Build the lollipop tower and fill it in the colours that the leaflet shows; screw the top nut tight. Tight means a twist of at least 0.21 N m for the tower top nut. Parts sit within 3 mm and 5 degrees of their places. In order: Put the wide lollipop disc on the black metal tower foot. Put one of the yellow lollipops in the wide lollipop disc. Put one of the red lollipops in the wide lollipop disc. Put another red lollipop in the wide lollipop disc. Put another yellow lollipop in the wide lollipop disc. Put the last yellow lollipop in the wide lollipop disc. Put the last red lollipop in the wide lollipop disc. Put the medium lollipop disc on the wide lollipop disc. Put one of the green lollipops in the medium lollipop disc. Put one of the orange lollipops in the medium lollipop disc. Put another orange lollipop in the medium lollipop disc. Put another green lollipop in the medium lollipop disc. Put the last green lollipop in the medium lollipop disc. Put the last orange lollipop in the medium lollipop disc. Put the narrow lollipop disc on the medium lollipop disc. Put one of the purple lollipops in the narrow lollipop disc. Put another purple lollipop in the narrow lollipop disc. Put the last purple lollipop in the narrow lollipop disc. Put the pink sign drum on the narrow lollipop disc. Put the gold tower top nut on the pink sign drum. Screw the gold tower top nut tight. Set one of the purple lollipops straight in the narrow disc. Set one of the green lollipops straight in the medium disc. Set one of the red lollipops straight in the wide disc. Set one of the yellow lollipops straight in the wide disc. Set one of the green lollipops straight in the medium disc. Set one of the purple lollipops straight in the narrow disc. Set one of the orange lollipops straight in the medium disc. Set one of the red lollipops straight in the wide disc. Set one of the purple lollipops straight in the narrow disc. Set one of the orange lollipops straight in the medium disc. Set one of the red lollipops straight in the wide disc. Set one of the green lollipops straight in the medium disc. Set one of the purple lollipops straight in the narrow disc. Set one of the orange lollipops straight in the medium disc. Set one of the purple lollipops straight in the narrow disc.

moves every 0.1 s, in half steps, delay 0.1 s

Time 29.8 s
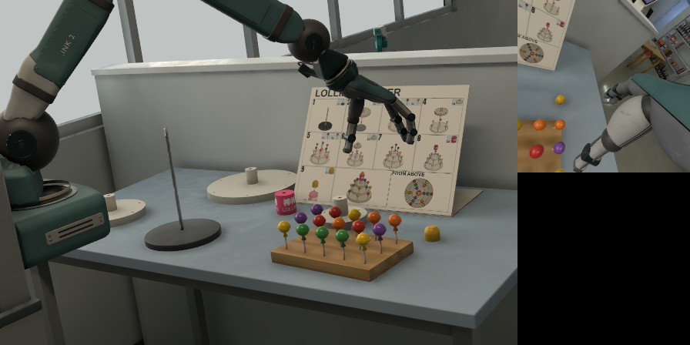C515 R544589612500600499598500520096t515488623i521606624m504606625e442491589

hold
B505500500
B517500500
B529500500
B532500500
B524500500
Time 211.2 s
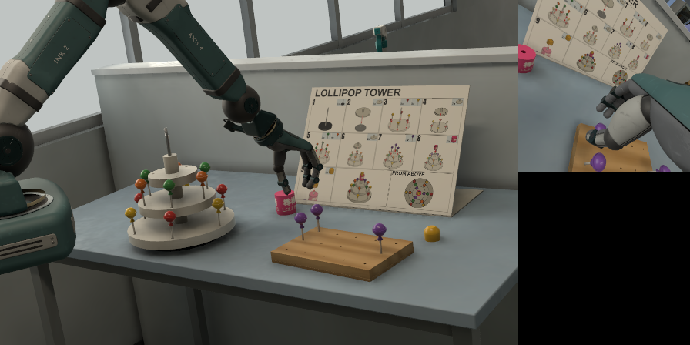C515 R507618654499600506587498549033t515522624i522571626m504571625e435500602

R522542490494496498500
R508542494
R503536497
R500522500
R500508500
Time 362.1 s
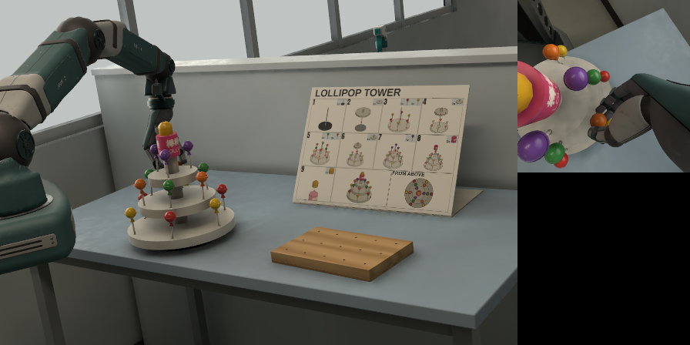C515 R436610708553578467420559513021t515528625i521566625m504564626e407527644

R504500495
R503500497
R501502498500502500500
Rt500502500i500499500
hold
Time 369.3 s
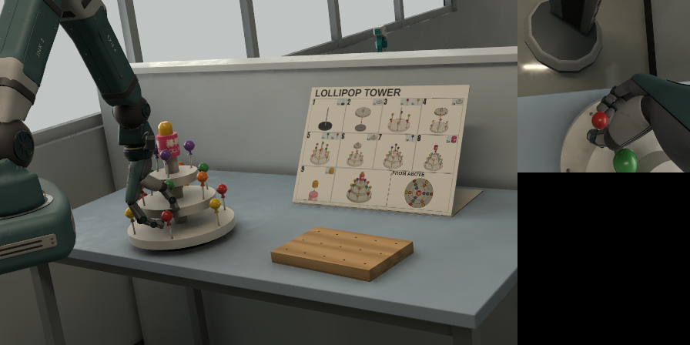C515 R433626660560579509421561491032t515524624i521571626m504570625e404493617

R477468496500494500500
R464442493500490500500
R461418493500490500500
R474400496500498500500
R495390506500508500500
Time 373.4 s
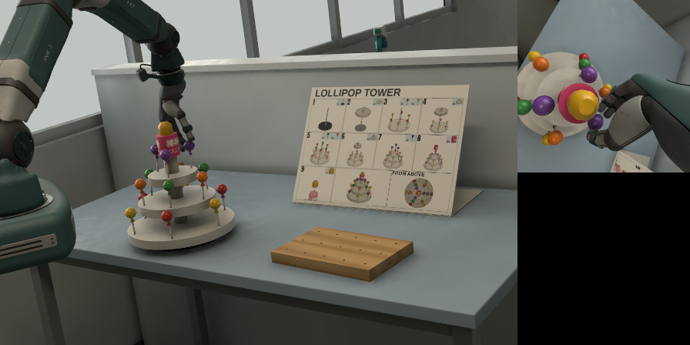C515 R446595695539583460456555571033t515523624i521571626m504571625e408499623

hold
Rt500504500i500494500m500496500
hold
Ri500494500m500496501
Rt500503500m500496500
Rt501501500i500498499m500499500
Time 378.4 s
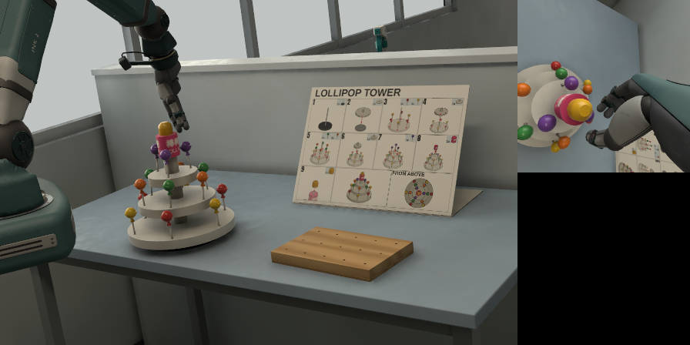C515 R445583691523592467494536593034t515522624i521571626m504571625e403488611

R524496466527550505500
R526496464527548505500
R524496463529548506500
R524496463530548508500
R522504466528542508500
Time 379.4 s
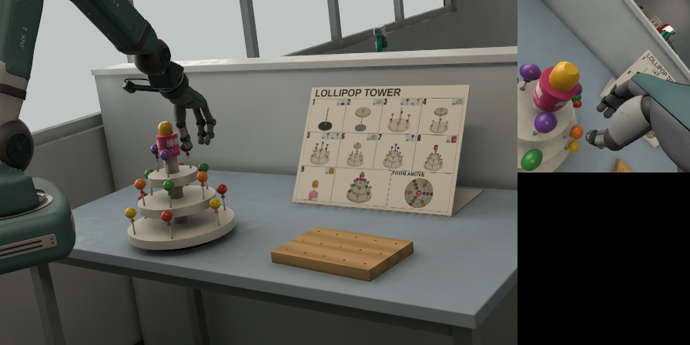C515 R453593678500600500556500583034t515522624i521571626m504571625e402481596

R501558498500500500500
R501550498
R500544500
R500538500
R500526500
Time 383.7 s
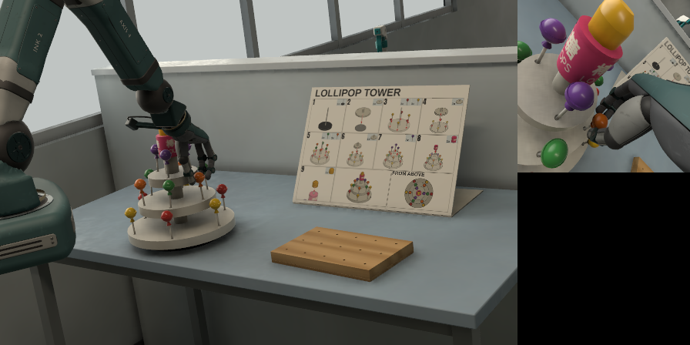C515 R451611677500600500556500583028t515525624i521568625m504568625e409488607

hold
R500498500
R498484499
R498466499
R498448499499502502500
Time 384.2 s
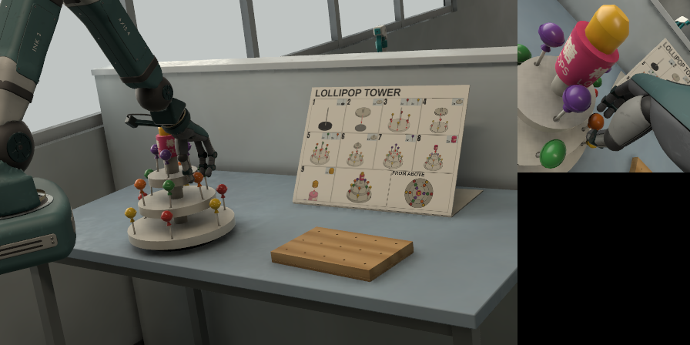C515 R451609677500600500556500583033t515523624i521571625m504571625e408487606

R500438497500506506500
R496456489502518513500
R496480480503530521500
R494498474502540528500
R491508471502546531500
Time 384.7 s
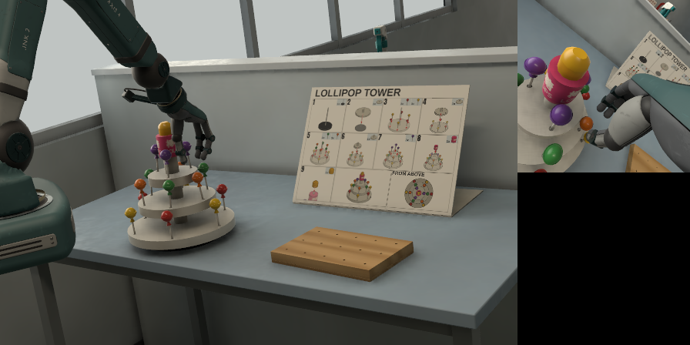C515 R449598674488599503568506573033t515523624i521571625m504571625e404482598

R490512468502548531500
R490512468501550530500
R490512468501550530500
R490512465499552528500
R489514464499552528500
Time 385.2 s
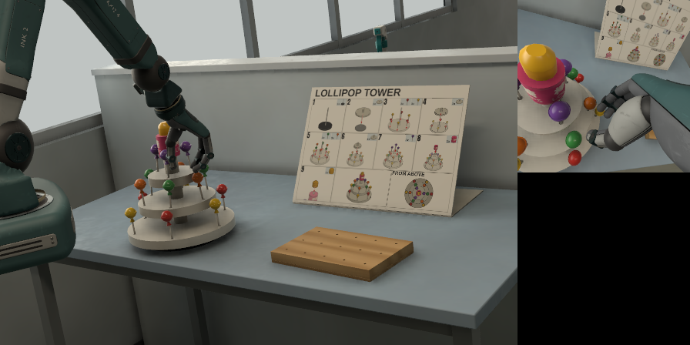C515 R445601667465592517589527536033t515523624i521571625m504571625e403481596

R487514465498552527500
R489512467498552524500
R487514465498554524500
R488514468497550521500
R488518471496544517500
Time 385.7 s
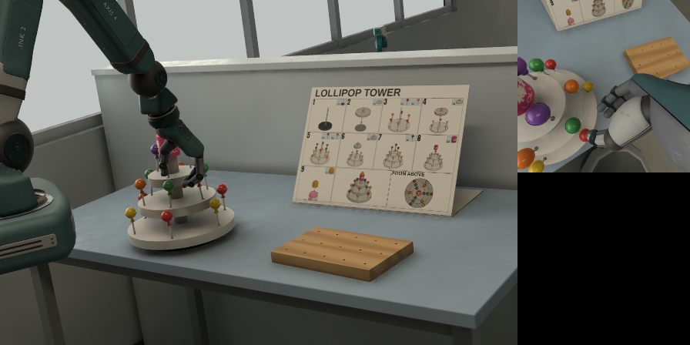C515 R441604658457583536587549490033t515523624i521571625m504571625e403480594

R491534479497530513500
R495550490498516506500
R492558503499504502500
R484556513500496500500
R480548517500492500500
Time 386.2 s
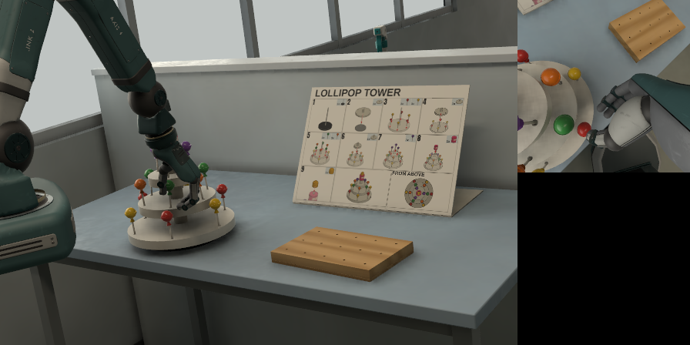C515 R438616656458580542579556474033t515523624i521571625m504571625e407483599

R480540517500492500500
R481534516500492500500
R484528513500494500500
R491516508
hold
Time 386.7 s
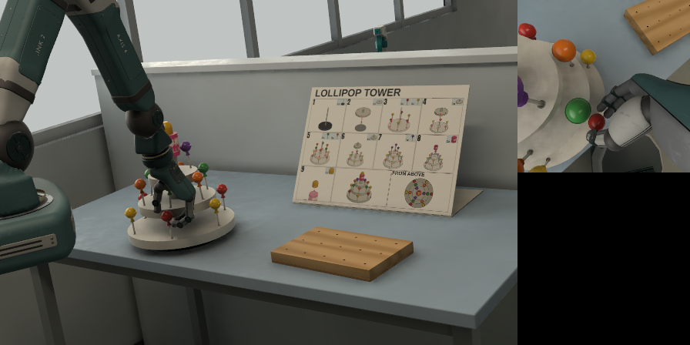C515 R433626660455580539580556479033t515523624i521571625m504571625e410489609

hold
hold
Rt500505500i500495500m500495500
hold
R501498498i500495500m500495500
R504496498t500501500i500499500m500499500
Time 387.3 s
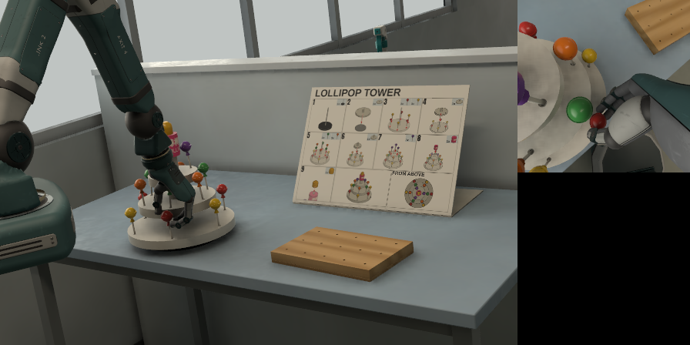C515 R433626660455580539580556479025t515527624i521567625m504567625e410490609

R505496497500502500500t500501500i500498500m500499500
R507498495t500502500i500498500m500499500
R505500494t500501500
Rt500502500m500499500
R501502498i500498500
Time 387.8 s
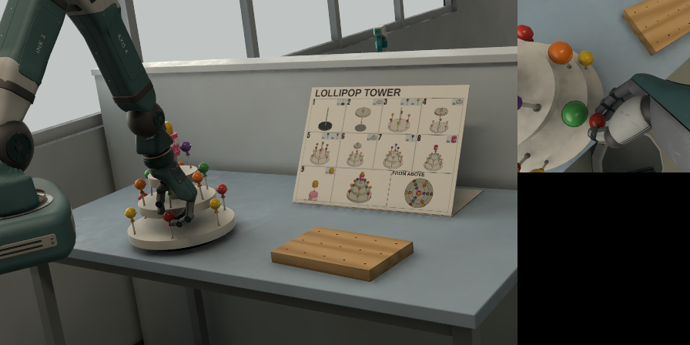C515 R435625659455580540580555478022t515528624i521565625m504565625e411489608

R500504500
Rt500502500m500499500
Rt500503500
Rm500499500
hold
Rt500502500
Rt500501500
Rt500499500i500501500m500501500
Rt500497500i500504500m500504500
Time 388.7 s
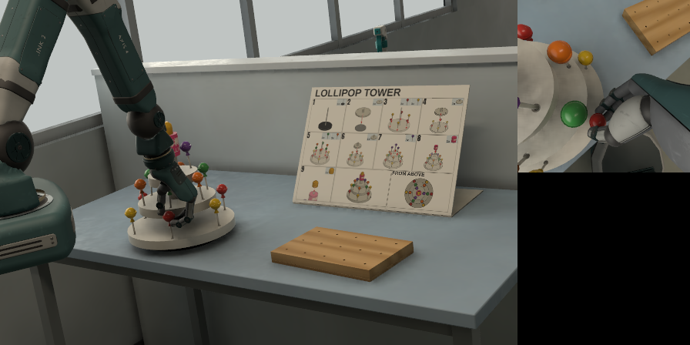C515 R435626659455580540580555478021t515528625i521564626m504564625e411489609

Rt500494500i500506500m500506500
Ri500507500m500506500
Ri500504500
Rm500502500
Rt500500499
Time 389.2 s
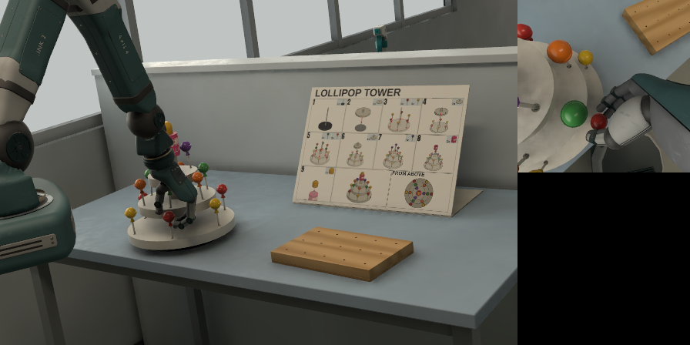C515 R435626659455580540580555478034t515522625i521571626m504570625e411490609

hold
R501498498500502500500
R508488494500504500500
R516474487500506500500
R523456480500508500500
R528440479500508500500
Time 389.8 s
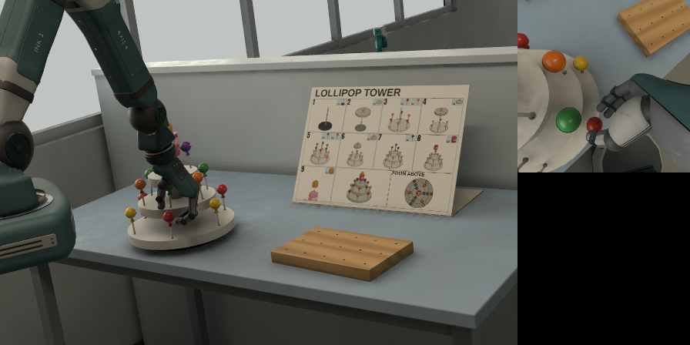C515 R437622657457580541579556476033t515522624i521571626m504571625e410488606

R524428497
R517424517
R511432530500498500500
R507444532500496500500
R502464525
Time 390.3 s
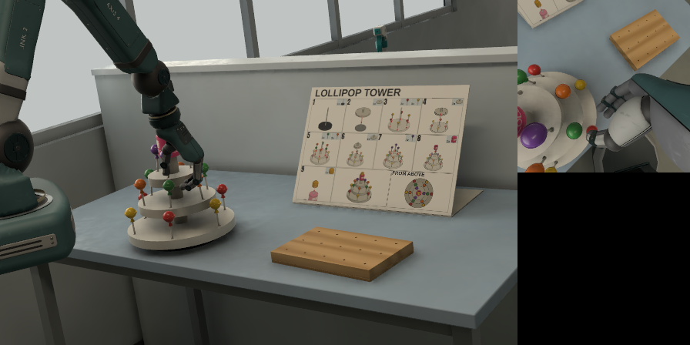C515 R442602661458580542579555474033t515522624i521571626m504571625e403481594

R496488517500498500500
R487512515500496500500
R483528517500494500500
R480534517500492500500
R480536517500492500500
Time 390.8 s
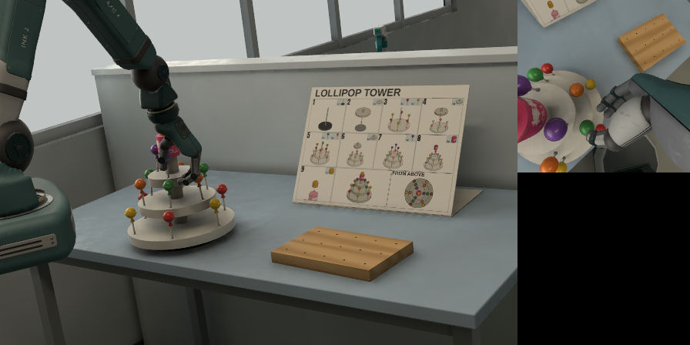C515 R440604665456580540580555477033t515522624i521571626m504571625e404482597

R481532516500494500500
R485524514500496500500
R491514508
hold
hold
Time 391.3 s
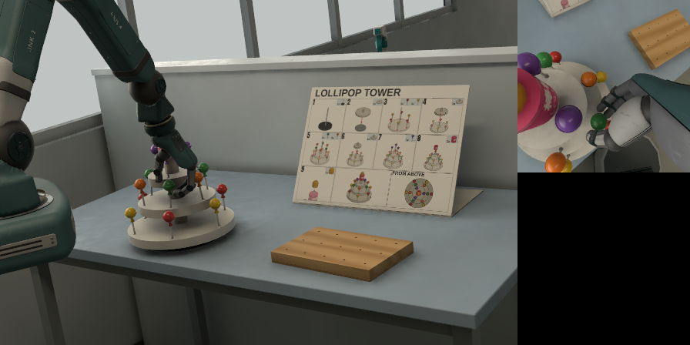C515 R436610668454580538581556481033t515522624i521571626m504571625e405485603

hold
Rt500504500i500494500m500495500
hold
Ri500494500m500495500
Rt500503501m500497500
Rt500503500
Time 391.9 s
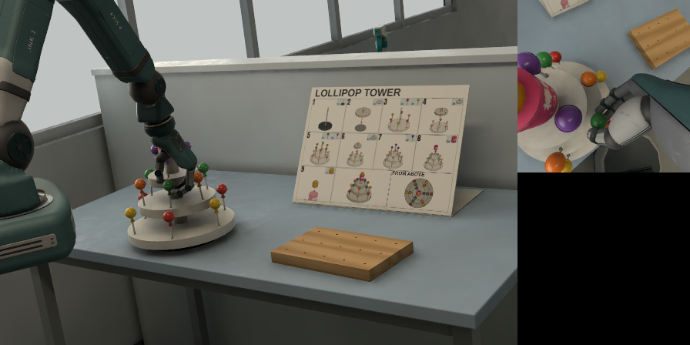C515 R436610668454580538581556481024t515526624i521565626m504566625e405485603

Rt500501500i500498499
Rt500502499m500499499
R499498502t500501500i500500499m500499500
R497496503500498500500t500501500
R495498503t500502500i500499500
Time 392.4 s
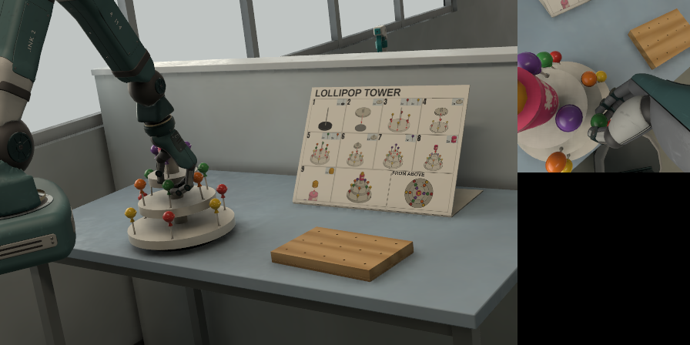C515 R436610668454580538581556481021t515528624i521564625m504564625e405485603

R493500505500498500500
hold
R497500503i500498500
R499502502t500502500m500499500
hold
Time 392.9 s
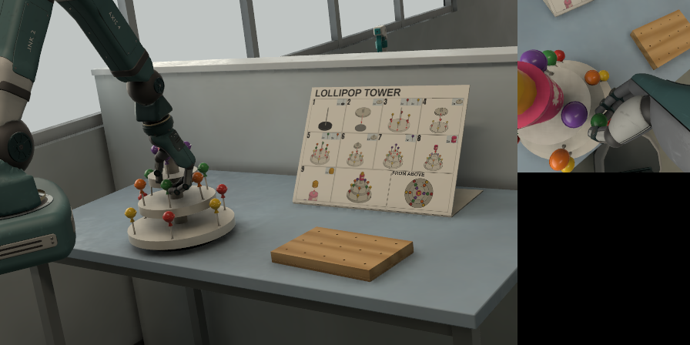C515 R435610669454580538581556482020t515529624i521563625m504564625e405485603

R499502502
hold
R498500499i500499500
Rt500501500
hold
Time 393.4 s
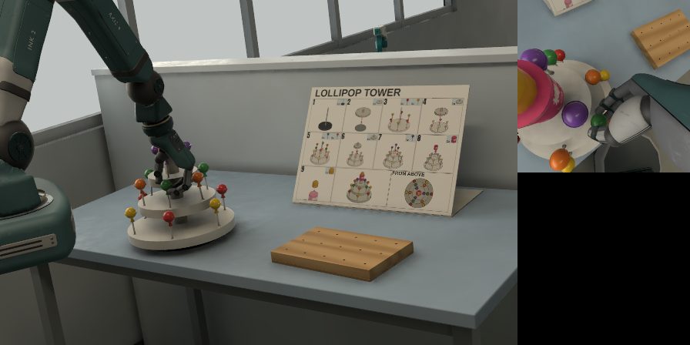C515 R435610669454580538581556482020t515528625i521563625m504564625e405485604

hold
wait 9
Rt500501500i499500500
Rt500501500i499500500
Rt500499500i500501500m500501500
Rt500496500i501504500m500504500
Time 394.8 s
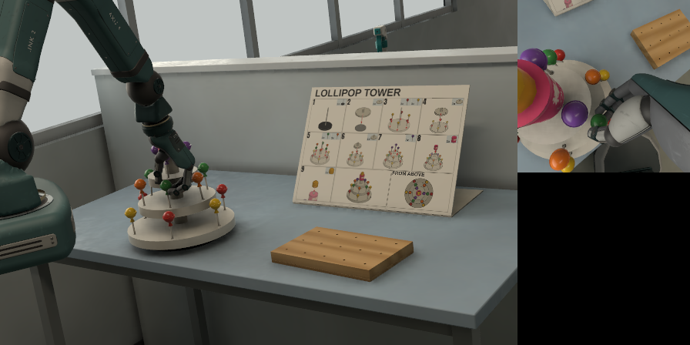C515 R435611669454580538581556482021t515528625i521563625m504563625e405485604

Rt500494500i501506500m500506500
Ri500507500m500507500
hold
Rt500499499
hold
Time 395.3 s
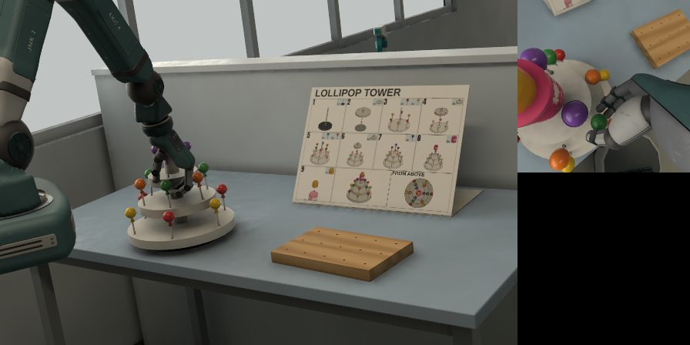C515 R435611669454580538581556482033t515522625i521570625m504571625e405485604

hold
R501496498
R509484492500502500500
R519466484500506500500t500501500
R528438477500508500500
R531418474500510500500
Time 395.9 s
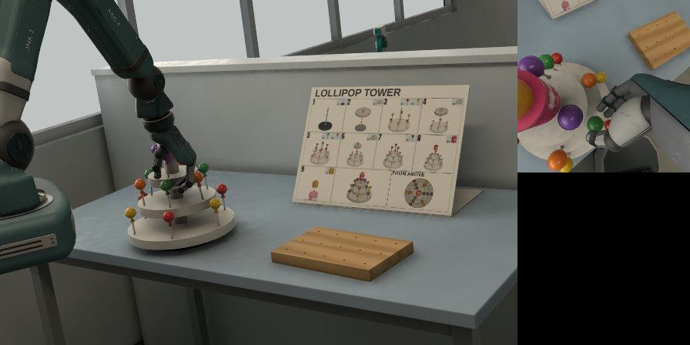C515 R437607667454580539581556480034t515522624i521571625m504571625e404483601

R521410484499508502500
R513414503496506505500
R516440527488508511500
R525468548480514517500
R535488573469520524500
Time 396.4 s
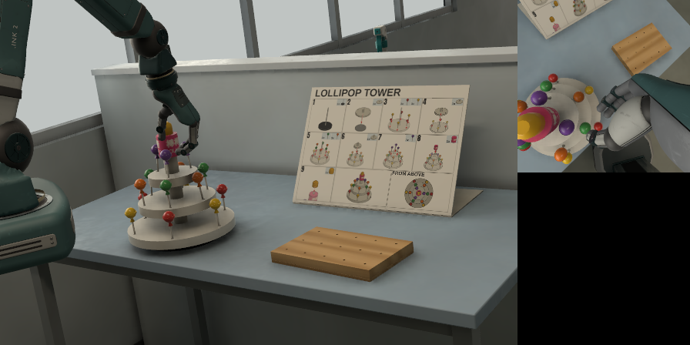C515 R442586666455580539577557471033t515523624i521571625m504571625e399479591

R539498586462526526500
R539502586461526524500
R534502574465524520500
R525502553474518512500
R514506536484510507500
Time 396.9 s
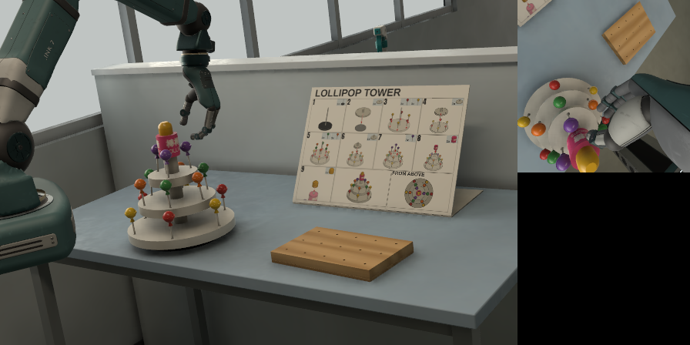C515 R452584686445580525554557438033t515523624i521571625m504571625e416497617

R497516519492502503500
R484528510499496502500
R475536508500494500500
R474538506500494500500
R476534506
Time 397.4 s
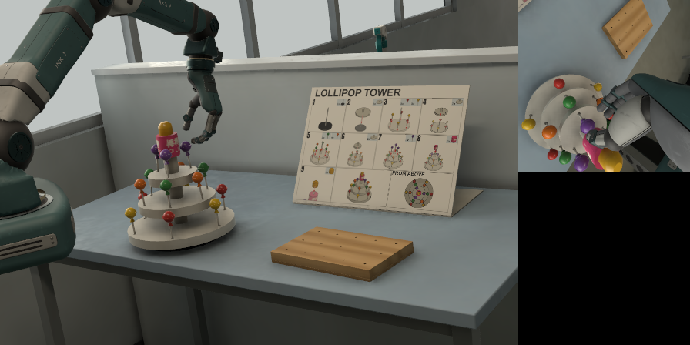C515 R450590692442579519551553433033t515523624i521571625m504571625e418506625

R479528506501496498500
R489516504
hold
hold
hold
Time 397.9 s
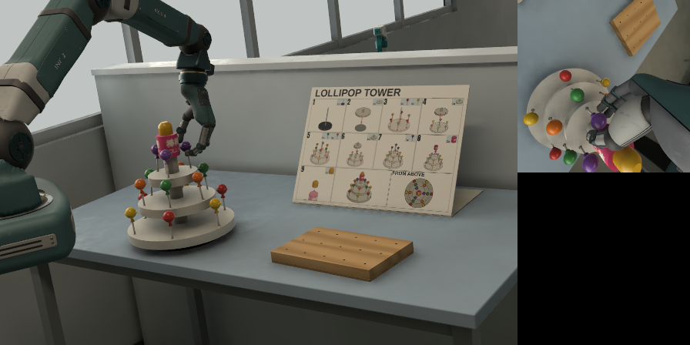C515 R446596693442579518553554434033t515523624i521571625m504571625e417507627

Rt500504500i500495500m500495500
hold
Rt500504500i500495500m500495500
Rt500503500i500496500m500496500
Rt500501500i500498500m500499500
Rt500501500i500498500m500499500
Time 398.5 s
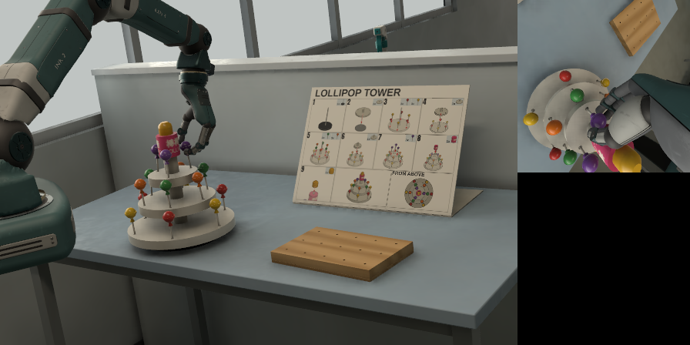C515 R446596693442580518553554434024t515527624i521566625m504566625e417507627

Rm500499500
R501498498t500502500i500498500
R505496497i500498499m500498499
R510498498500502500500i500497499
R510500498t500502499
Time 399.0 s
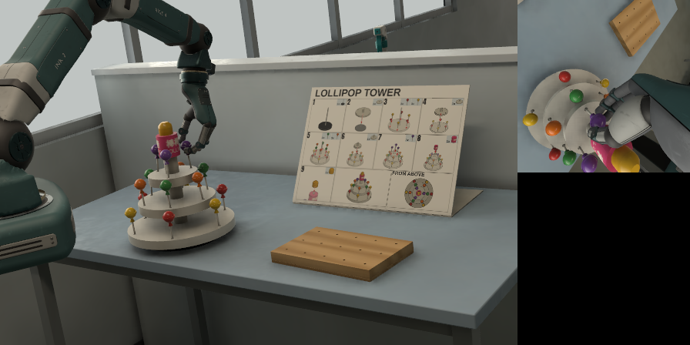C515 R446595693442579518553554434021t515528624i521564625m504564625e417507627

R507500498m500499500
R504500498
R503502500
R500504500
hold
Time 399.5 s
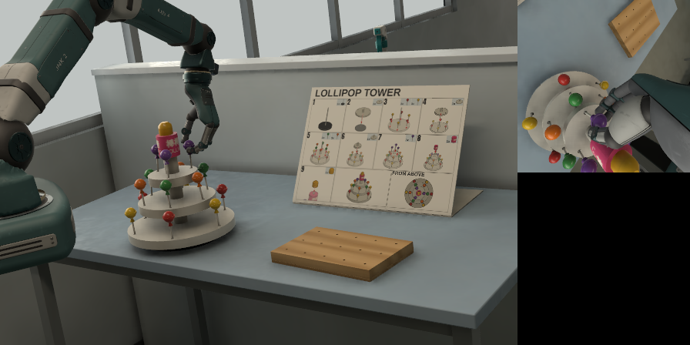C515 R448596692442579519552554434020t515528624i521563625m504563625e418508627

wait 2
Rt500501500i500499500
Rt500499500i500501500
Rt500497500i500502500m500503500
Rt500495500i500505500m500505500
Rm500505500
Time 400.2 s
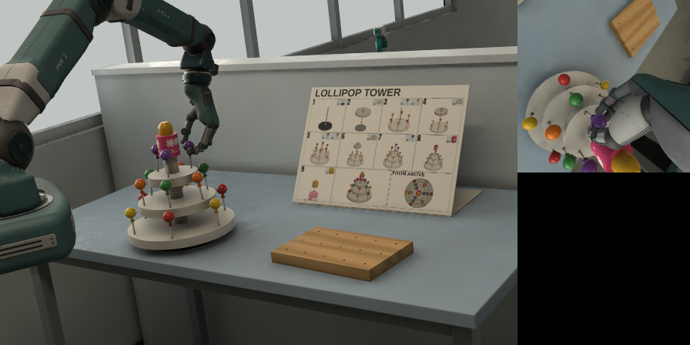C515 R448596692442579519552554434023t515527624i521565625m504564625e418508627

Rt500498500i500505500m500506500
Rt500499500
hold
R507490498500502500500i500501500
R517476496500504500500
